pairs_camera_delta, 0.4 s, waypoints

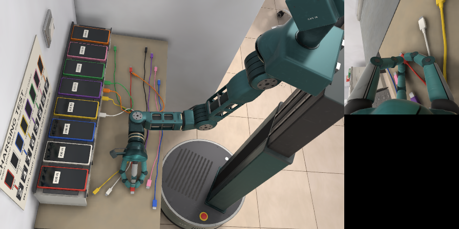R -146 260 1222, -9 99 7, -14 -8 99, 6, tips 0 -4 146, 13 8 152, -13 8 151. Base. Camera 1228, 17 -47 -87

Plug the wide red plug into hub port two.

position x=+4 y=-11 z=-21 rotation rx=+0.0 ry=-0.1 rz=+0.0 grip=-6 thumb thumb_x=+0 thumb_y=-1 thumb_z=+0 index index_x=-16 index_y=-9 index_z=-9 middle middle_x=+15 middle_y=-9 middle_z=-8 | base forward=+0 left=+0 turn_left=+0.0
